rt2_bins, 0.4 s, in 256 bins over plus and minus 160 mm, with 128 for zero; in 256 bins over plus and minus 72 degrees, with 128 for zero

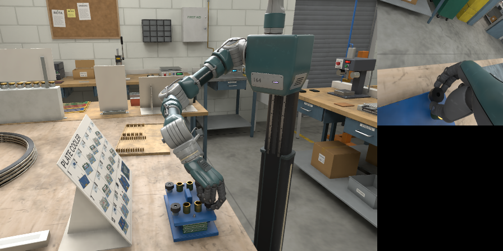R 529 99 85, 2 -1 -100, -21 98 -1, 25, tips 16 27 124, 24 68 125, 6 66 125, -10 41 66, -21 39 59. Base. Camera 1042 529 545, -67 -67 -32, -71 71 0

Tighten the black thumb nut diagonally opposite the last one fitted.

0 128 127 128 129 128 98 243 131 147 120 127 117 124 127 118 123 128 128 125 128 128 126 128 128 128
